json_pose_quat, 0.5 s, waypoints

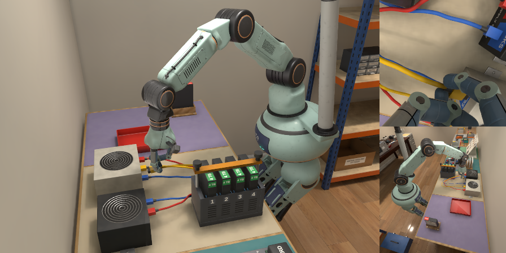R 520 292 115, 3 0 -100, 99 -12 3, 17, tips 0 29 102, 10 4 146, -10 4 146. Base. Camera 602 1166 757, -17 -85 -49, -98 21 -2
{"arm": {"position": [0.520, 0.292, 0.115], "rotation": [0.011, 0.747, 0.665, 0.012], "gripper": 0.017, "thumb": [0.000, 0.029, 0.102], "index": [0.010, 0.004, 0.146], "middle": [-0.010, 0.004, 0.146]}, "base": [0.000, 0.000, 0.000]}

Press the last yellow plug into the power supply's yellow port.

{"arm": {"position": [0.531, 0.433, 0.104], "rotation": [0.031, 0.738, 0.673, 0.033], "gripper": 0.004, "index": [-0.004, 0.004, 0.140], "middle": [0.003, 0.002, 0.140]}}
